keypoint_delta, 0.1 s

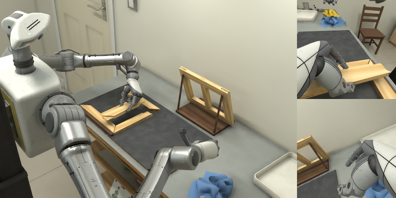R 204 909 1032, -10 57 81, 99 0 12, 32, tips 13 17 134, 16 84 136, 7 47 80, -11 43 71. L -117 1014 1422, -47 78 -41, -65 1 76, 21, tips 14 -24 134, 16 -74 135, 7 -48 68, -11 -46 61. Base. Camera 1089, 0 56 83, 100 0 0

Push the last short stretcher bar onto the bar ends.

R500500500t499500500i500500500m499501499r500500500 L469501546508499489488499512t500474493i504524492m500500500r500501500 B500500500
